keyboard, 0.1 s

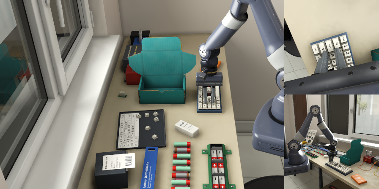R 206 1015 1480, -3 98 -21, -99 0 13, 20. Base. Camera 1057, -5 54 84, 100 9 0

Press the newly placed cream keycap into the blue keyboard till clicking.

> r1 z10
